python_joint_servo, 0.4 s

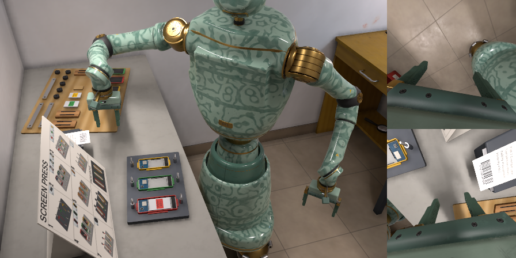R joints 56 71 -44 121 123 -123 52, 417 -353 907, 1 0 -100, 57 -82 0, 60. L joints -41 27 6 98 43 -55 12, 83 407 528, 1 0 -100, 0 -100 0, 110. Torso joints 265. Base. Camera 1240 459 1744, -69 -38 -61, -48 87 0
right.servo_j([0.984, 1.232, -0.769, 2.106, 2.140, -2.148, 0.902])
right.gripper.move(0.060)
left.servo_j([-0.717, 0.470, 0.098, 1.704, 0.756, -0.959, 0.218])
left.gripper.move(0.110)
torso.move(0.265)
base.move(0.000, 0.000, 0.000)

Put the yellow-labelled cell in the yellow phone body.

right.servo_j([0.733, 1.693, -0.721, 2.090, 2.077, -1.651, 0.367])
left.servo_j([-0.717, 0.470, 0.098, 1.705, 0.755, -0.961, 0.219])
